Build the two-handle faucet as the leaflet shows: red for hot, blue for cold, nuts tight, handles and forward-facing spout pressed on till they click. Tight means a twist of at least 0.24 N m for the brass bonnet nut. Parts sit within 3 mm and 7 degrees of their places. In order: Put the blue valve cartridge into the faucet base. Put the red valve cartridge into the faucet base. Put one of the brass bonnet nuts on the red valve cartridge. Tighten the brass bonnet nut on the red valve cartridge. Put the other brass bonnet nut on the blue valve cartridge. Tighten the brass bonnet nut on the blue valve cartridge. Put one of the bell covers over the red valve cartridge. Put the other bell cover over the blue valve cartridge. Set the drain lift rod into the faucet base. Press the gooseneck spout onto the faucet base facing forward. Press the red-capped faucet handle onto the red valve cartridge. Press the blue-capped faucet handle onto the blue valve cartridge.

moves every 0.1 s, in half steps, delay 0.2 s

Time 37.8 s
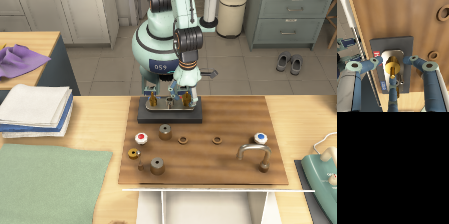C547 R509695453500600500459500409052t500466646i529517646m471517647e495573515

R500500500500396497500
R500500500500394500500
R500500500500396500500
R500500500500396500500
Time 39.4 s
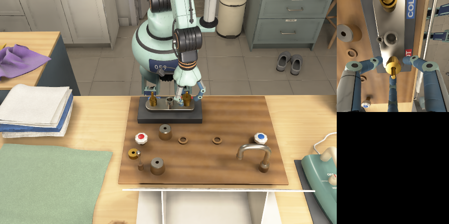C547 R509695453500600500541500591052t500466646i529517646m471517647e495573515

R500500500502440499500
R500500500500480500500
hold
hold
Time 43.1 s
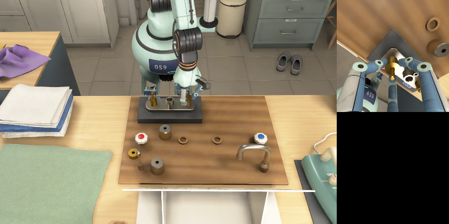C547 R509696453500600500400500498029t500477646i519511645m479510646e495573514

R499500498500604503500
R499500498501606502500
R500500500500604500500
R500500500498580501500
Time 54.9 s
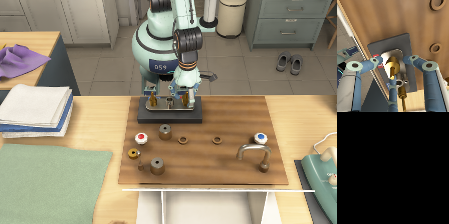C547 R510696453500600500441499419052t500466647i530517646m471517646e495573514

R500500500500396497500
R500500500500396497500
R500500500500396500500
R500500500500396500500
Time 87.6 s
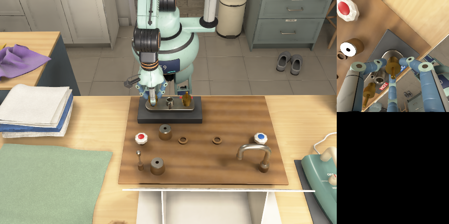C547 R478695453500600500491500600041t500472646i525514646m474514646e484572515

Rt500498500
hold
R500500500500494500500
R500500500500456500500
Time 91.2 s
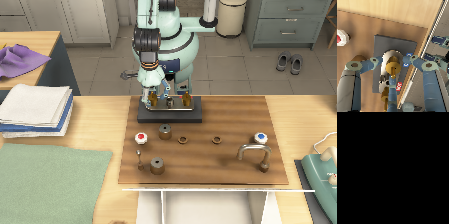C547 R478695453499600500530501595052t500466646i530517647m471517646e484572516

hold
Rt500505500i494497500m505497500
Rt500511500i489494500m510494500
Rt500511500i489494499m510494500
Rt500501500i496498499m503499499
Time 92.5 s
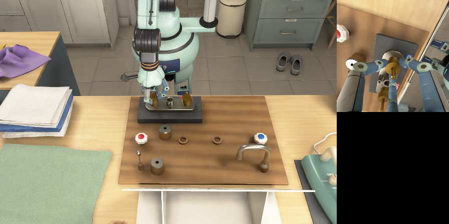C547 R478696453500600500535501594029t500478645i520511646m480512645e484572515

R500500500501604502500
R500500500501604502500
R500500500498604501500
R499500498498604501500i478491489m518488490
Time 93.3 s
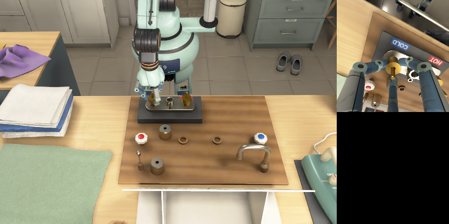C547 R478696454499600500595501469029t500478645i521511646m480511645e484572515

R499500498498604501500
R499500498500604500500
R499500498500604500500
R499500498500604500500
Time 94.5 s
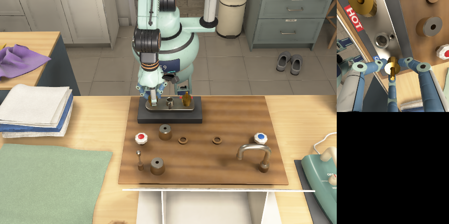C547 R478696454499600500411499455029t500477645i519511646m479510645e484572515

R499500498500604503500
R500500500500604503500
R500500500498604501500
R497500500500606500500
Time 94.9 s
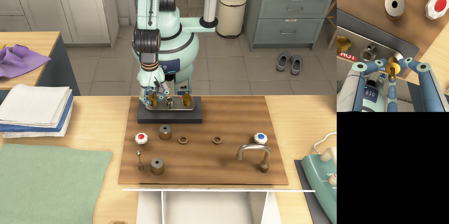C547 R478696453499600500405499532029t500477645i519511646m479510646e484572515

R499500498500606500500
R500500500500602503500i480491490m521491490
R500500500500596503500
R500500500500560500500
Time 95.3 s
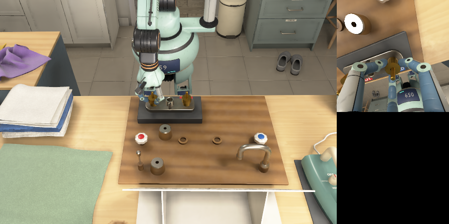C547 R478696453500600500456500590029t500478645i519512646m479511646e484572515

R500500500500522500500
hold
hold
Rt500510496i484492493m516492493
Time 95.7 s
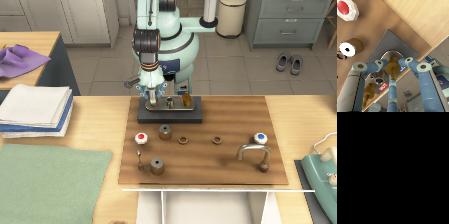C547 R478696453500600500491500600029t500478645i519512646m479511646e484572515

Rt500503499i494497498m506497498
Rt500499500i501501500m499501500
Rt500497500i502502500m497502500
Rt500495500i504502500m496502500
Rt500490500i509505499m492505500
Rt500492501i508504500m494504500
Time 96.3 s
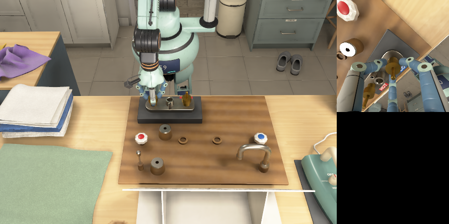C547 R478696453500600500491500600036t500475645i522513646m476513646e484572515

Ri505503500
R500500500500494500500
R500498500500456500500
R500498500500416500500
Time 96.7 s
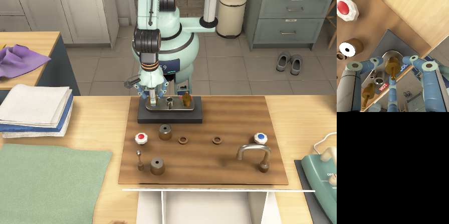C547 R478696453500600500489500599051t500467646i529517646m471517646e484572515

R500498500500398497500
R500500500500398497500t500499500
R499500498500396500500
R500500500500396500500
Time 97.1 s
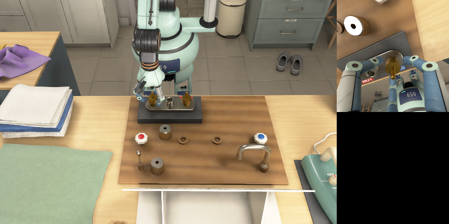C547 R478696453500600500428500570052t500467646i529517646m470517646e484572515

R500500500502396499500
R500500500502396499500
R500500500499396498500
R500500500499396498500
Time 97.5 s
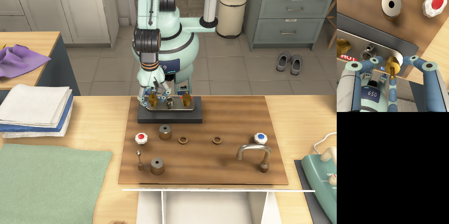C547 R478696453499600500400499498052t500466646i529517646m470517646e484572515

R500500500502396499500
R500500500502396499500
R500500500500396500500
R500500500500394500500
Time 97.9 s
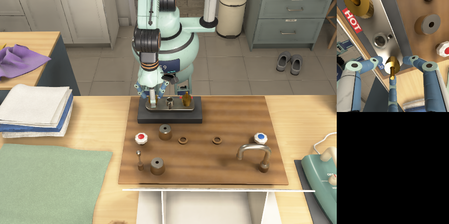C547 R478696453500600500431500428052t500466646i529517646m470517646e484572515

R500500500502394499500
R500500500502396499500
R500500500500398497500
R500500500500396497500
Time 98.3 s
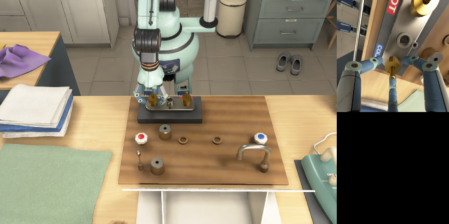C547 R478696453500600500513500401052t500466646i529517646m470517646e484572515

R500500500500396500500
R500500500500394500500
R500500500500396500500
R500500500500396500500
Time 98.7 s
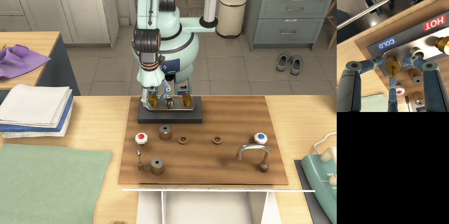C547 R478696453500600500573500432052t500466646i529517646m470517646e484572515

R500500500502396499500
R500500500502396499500
R500500500499396498500
R500500500499396498500
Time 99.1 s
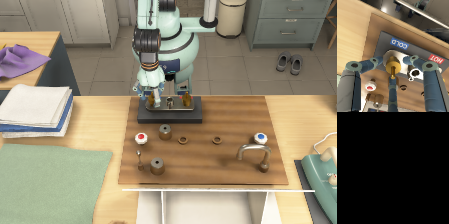C547 R478696453500600500600500503052t500466646i529517646m470517646e484572515

R500500500500396500500
R500500500500396500500
R500500500500396500500
R500500500500404500500
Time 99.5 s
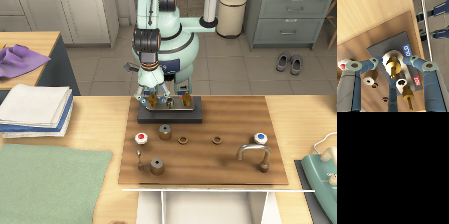C547 R478696453500600499568501573052t500466646i529517646m470517646e484572515

R500500500502438499500
hold
R500500500500498500500
hold
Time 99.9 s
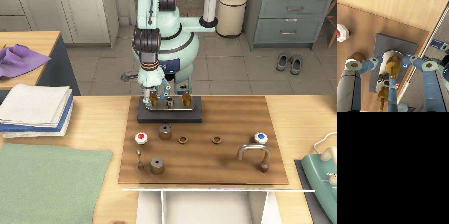C547 R478696453500600500528500596052t500466646i529517646m470517646e484572515

Rt500506500i496497500m504498500
Rt500512500i490494500m509495500
Rt500512500m509495500
Rt500505500i495497500m508495500
Rt500503500m504498500
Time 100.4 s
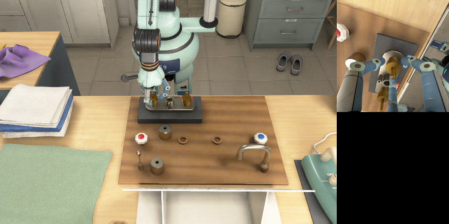C547 R478696453500600500528500596035t500476647i522513646m477513646e484572515

Rt500504498i495497498m504498498
Rt500511495i487493494m511494494
Rt500513494i484491492m514492492
R500500500500508500500m514492493
R500500500500544500500
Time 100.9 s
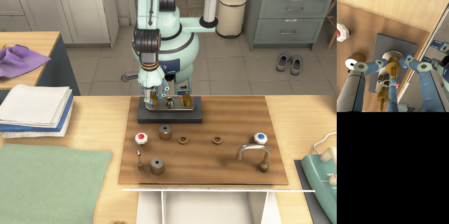C547 R478696453500600500528500596030t500478646i520512646m479512646e484572515

R500500500498586501500i484492493
R500500500498606501500m515492493
R500500500500608500500t500513494i482491491m517490492
R500500500500608500500t500515493i479489489m518489490
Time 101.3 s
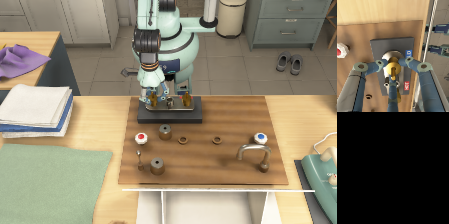C547 R478696453499600499573501568030t500479646i521511646m480512646e484572515

R500500500498610501500t500516493m519489490
R500500500498610501500i478489489
R502500499500608500500
R500500497500608500500
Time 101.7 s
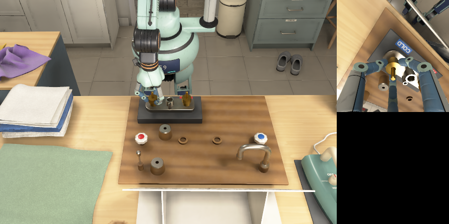C547 R478696454500600499600500493029t500479646i521511646m480512645e484572515

R500500497501610502500
R500500497500608503500
R500500497498608501500
R500500497498608501500
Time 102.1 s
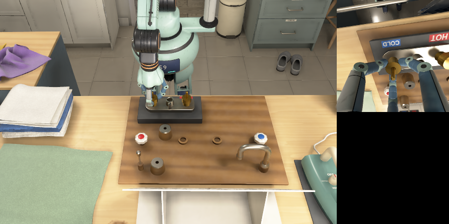C547 R478696454499600500563500422029t500478646i521510646m480511645e484573515

R499500498498608501500i478491489
R500500497498608501500
R499500496500608500500
R498500497500608500500
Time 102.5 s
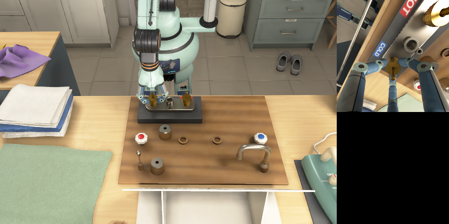C547 R478696454500600499487499401029t500478646i520510646m480511645e484572515

R498500497500610503500
R498500497500608503500
R498500497498608501500
R499500498500608500500
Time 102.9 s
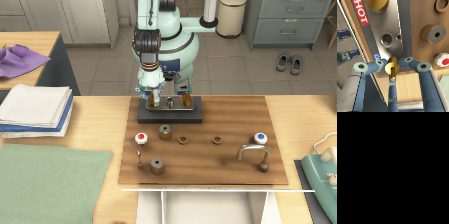C547 R478696454500600500419500442029t500478646i520511645m480511646e484573515

R497500500501610502500
R497500500501608502500
R497500500500608503500
R497500500500610503500
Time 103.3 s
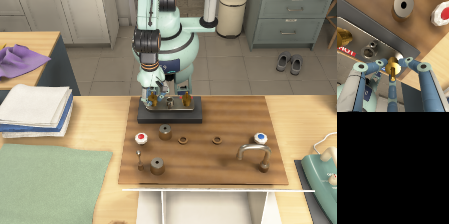C547 R478696454500600500402500519029t500478646i520511645m479511646e484573515

R497500500500610500500
R497500500500608500500
R498500501501600502500i477496490m517485489
R501500502501564502500t500517492i478499491m515480489
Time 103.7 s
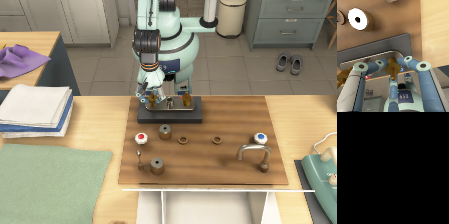C547 R478696453500600499447501585029t500478646i520506645m483517646e484573515

R501500502i479501491m513476489
R503500500500504500500i479502492m511474489
Ri479503492m510473489
R503500500500504500500i478504492m510471489
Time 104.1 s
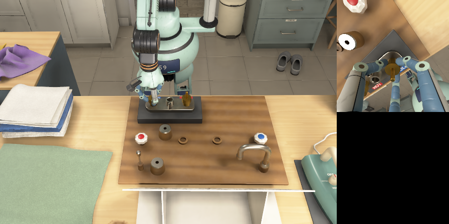C547 R477696453500600500472500596028t500479646i519505645m484519645e484573515

R504500502500518500500
R504500502500530500500
R506500501500524500500t501517492i479504492m510471488
hold
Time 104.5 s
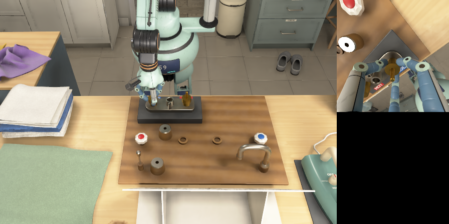C547 R477696453500600500483500599028t500478646i519507645m483518646e484573515

Rt501517492i480496491
R501500502i480493490m519487490
Rt500511495i484492492m514501496
Rt500502499i495496498m500506503
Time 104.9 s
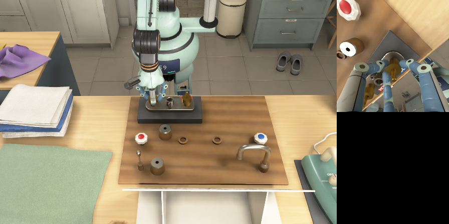C547 R478696453500600499488501599026t500482645i517516646m480490639e484573515

Rt500497501i501499500m492507504
Rt500495501i502501500m491508504
R501500504500500500500t500495500i504503500m491508503
R501500502t500488500i510504500m491515503
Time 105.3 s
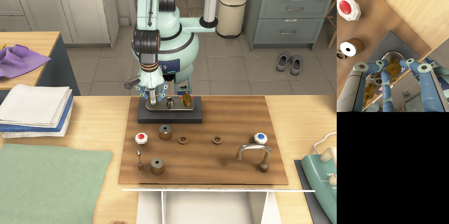C547 R478696453500600499488500599033t500478646i519516646m474494642e484573515

Rt500488500i509501500m497516503
Rt500493500m500513502
Ri503499500m502509501
Rm501505501
